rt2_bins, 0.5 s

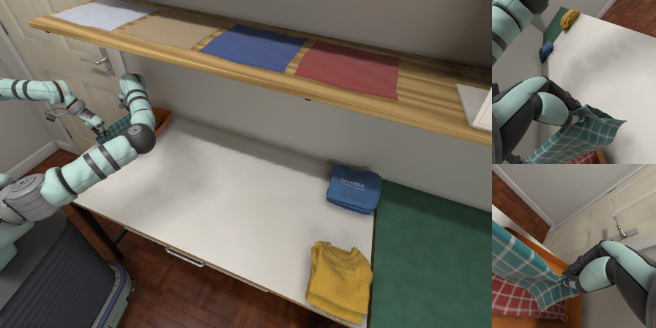R 651 -173 963, 16 0 -99, 40 91 7, 0, tips 12 32 105, 18 41 105, 4 40 105. L 466 -157 963, 6 -4 -100, 2 100 -4, 0, tips 12 -33 105, 18 -42 105, 3 -39 106. Base. Camera -149 -835 1641, 67 11 -74, 21 -98 5

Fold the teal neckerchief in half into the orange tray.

0 168 121 128 128 116 117 254 128 128 128 128 128 128 128 128 128 168 119 128 123 122 135 255 128 128 128 128 128 128 128 128 128 128 128 128
